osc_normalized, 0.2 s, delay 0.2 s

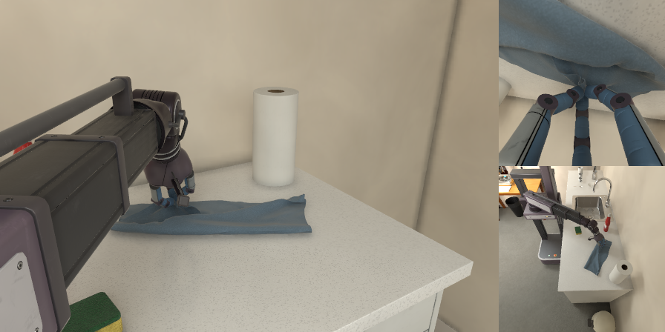R 497 687 965, 24 46 -85, -83 56 6, 0, tips 0 -5 148, 8 7 148, -5 3 148. Camera 250 -27 1330, 48 80 -37, 86 -51 1

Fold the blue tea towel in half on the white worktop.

[-0.005, 0.009, 0.021, 0.024, -0.041, 0.028, 0.28, 0.000, 0.000, 0.000, 0.000, 0.000, 0.000, 0.000, 0.000, 0.000]
